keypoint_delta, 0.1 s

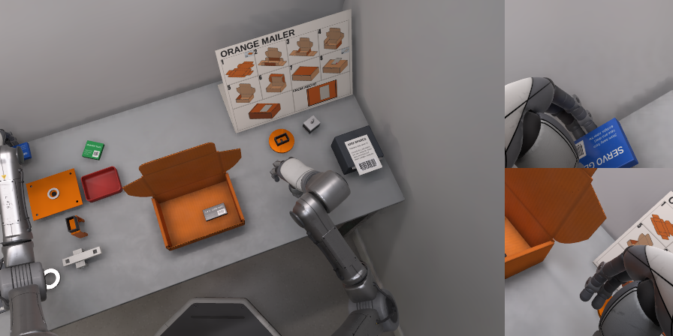R 97 1165 340, 0 100 0, -63 0 77, 48, tips 13 18 134, 26 82 135, 7 83 135, -11 43 72. L -736 1255 470, 1 100 -2, 42 -2 -91, 48, tips 13 -18 134, 25 -81 135, 7 -83 135, -11 -45 62. Base. Camera 2099, 0 95 32, 100 0 0

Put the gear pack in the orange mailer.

R500500500498500503503500496t500500500i500500500m500501500r500500500 L511451493494500512506500484t501484498i500508499m500508498r500500499 B500500500
